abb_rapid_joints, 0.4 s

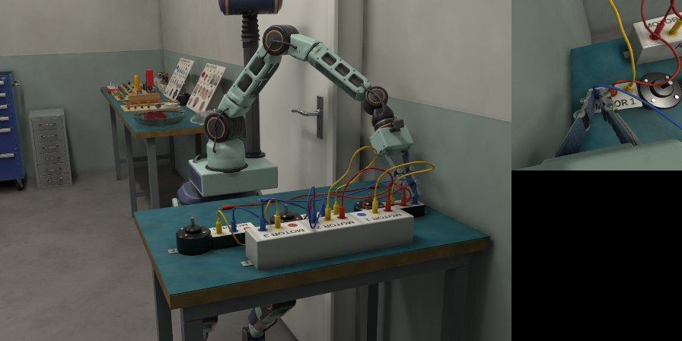R joints -39 33 -1 91 -42 29 65, 618 352 884, 61 6 -79, 11 -99 0, 12. Torso joints 218. Base. Camera 1827 -480 1333, -92 30 -26, 32 95 -2
MoveAbsJ [-39.2,33.3,-0.9,91.1,-41.5,29.0,64.5], vmax, fine, tool0;
g_MoveTo 11.9;
Set_torso [218.3];
Set_base [0.0,0.0,0.0];

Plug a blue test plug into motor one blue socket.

MoveAbsJ [-38.9,32.9,-0.3,91.0,-40.9,29.7,63.8], vmax, fine, tool0;
g_MoveTo 22.2;
Set_base [0.0,-0.2,0.0];
